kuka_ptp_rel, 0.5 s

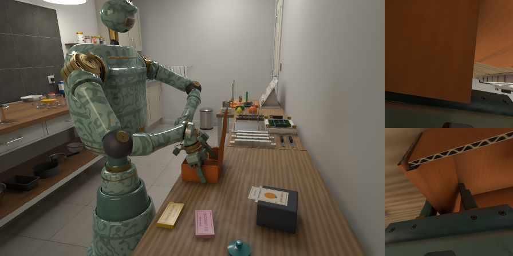R joints 45 28 -69 98 57 -95 92, 467 -113 24, 34 2 -94, -2 100 1, 42. L joints 71 26 -117 105 32 -88 139, 473 103 36, 72 0 -69, -2 100 -2, 2. Torso joints 362. Base. Camera 651 -996 500, -24 93 -28, 97 24 -3

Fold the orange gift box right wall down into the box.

R: PTP_REL {A1 -0.24, A2 0.84, A3 0.17, A4 0.48, A5 -0.07, A6 0.58, A7 -0.48}
R: GRIP(0.5)
L: PTP_REL {A1 0.02, A2 0.06, A3 -0.03, A4 0.00, A5 -0.07, A6 0.11, A7 -0.01}
L: GRIP(0.9)
